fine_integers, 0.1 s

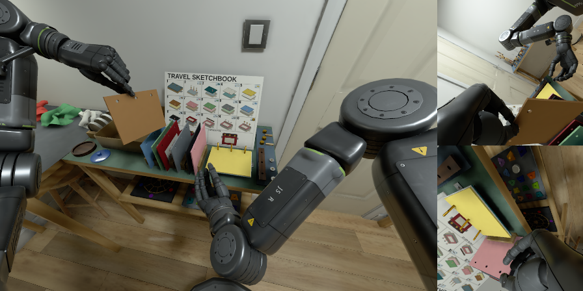R 431 53 920, 90 35 26, 22 14 -96, 12, tips 15 33 124, 21 61 126, 4 60 125, -13 61 122, -27 63 109. L 541 279 1099, 29 -39 -88, 22 92 -33, 0, tips 15 -40 124, 17 -53 125, 6 -45 63, -10 -42 56, -22 -42 51. Base. Head 4 33. Camera 172 9 1260, 73 6 -68, 7 -100 -1
43098,5255,91969,-11116,8027,-9721,1239,1453,3329,12421,2091,6098,12576,366,6038,12492,-1296,6118,12183,-2730,6324,10949,54101,27948,109933,2329,27491,-5285,0,1470,-4029,12422,1662,-5302,12533,648,-4537,6250,-992,-4203,5600,-2192,-4205,5058,0,0,0,677,5714

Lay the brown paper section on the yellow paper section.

42688,6274,92766,-10266,6609,-8696,1206,1447,3312,12424,2094,6104,12576,363,6045,12489,-1294,6125,12180,-2723,6277,10948,52384,26286,109600,2659,27454,-7829,0,1761,-5626,11821,1928,-3768,11871,647,-4448,6286,-1041,-4151,5667,-2156,-4207,5043,0,11,-1,677,5715
